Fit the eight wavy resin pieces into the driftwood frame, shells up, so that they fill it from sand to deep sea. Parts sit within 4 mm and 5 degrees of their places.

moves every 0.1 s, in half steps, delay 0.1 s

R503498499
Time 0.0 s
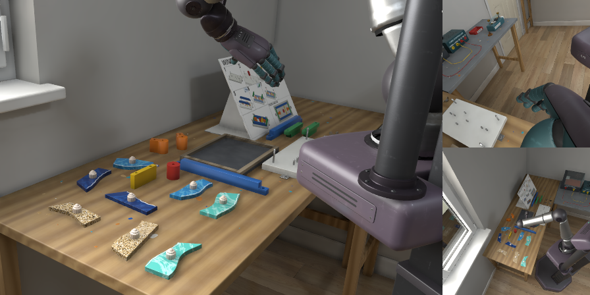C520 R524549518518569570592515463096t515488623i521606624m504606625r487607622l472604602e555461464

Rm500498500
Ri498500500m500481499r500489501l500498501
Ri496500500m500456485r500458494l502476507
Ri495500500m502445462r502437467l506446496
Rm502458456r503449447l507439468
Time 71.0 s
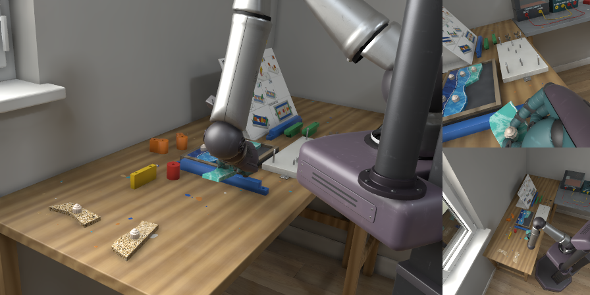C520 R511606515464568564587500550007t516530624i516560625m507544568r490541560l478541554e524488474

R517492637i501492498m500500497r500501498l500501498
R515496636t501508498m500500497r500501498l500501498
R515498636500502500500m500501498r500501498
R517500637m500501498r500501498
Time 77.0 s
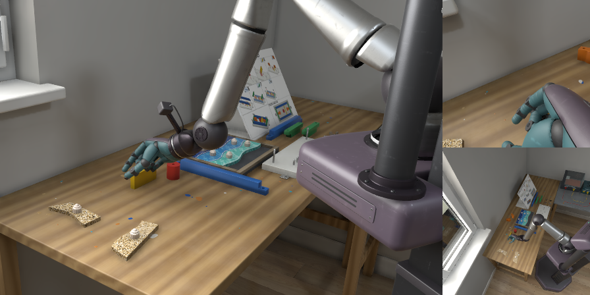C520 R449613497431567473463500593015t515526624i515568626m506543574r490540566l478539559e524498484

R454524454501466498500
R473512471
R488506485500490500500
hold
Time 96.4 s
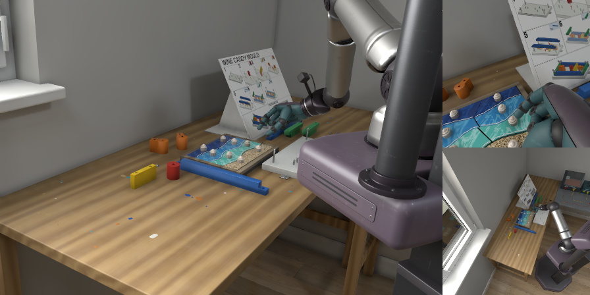C520 R544603584433571479469500595035t515513625i515581625m507544569r490540562l479540555e572500515

R623466479502518489500r500500502l500500502
R611488478501516491500m500500503r500500502
R591496484502512494500r500500502
R555500488l500500502
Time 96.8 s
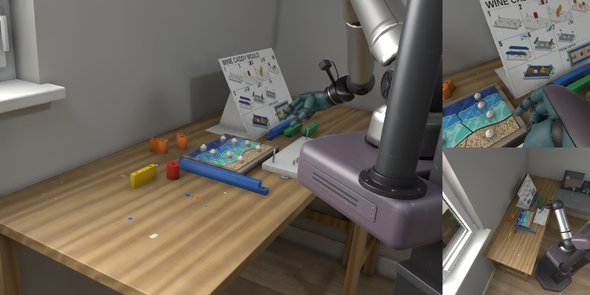C520 R562598581435575486480500598036t515512625i515582625m506544574r490540565l478540558e578494512

hold
R509498496501500498500
Ri500499500l501499501
R501498498
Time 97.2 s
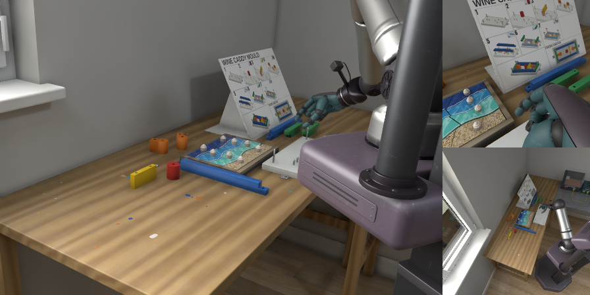C520 R568598580436576488482500598036t515512625i515582625m506544574r490540566l478540559e579493512

hold
hold
hold
R497500498
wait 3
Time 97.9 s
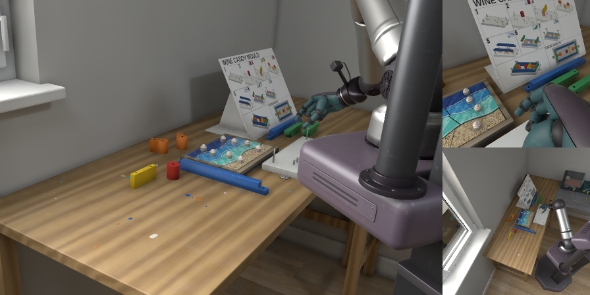C520 R567598580436576488482500598036t515512625i515582625m506544574r490540566l479539560e579493512

hold
hold
hold
hold
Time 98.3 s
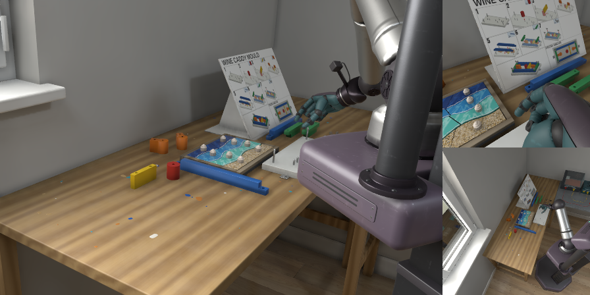C520 R567598580436576488482500598036t515512625i515582625m506544574r490540566l479539560e579493512

hold
hold
hold
hold
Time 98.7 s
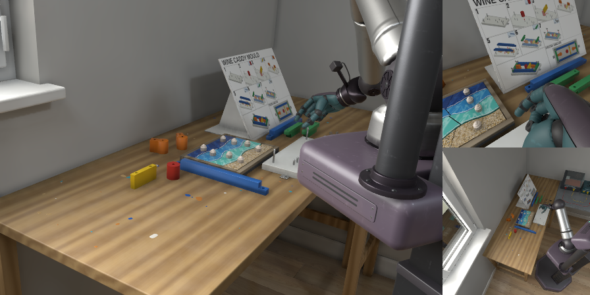C520 R567598580436576488482500598036t515512625i515582625m506544574r490540566l479539560e579493512

done
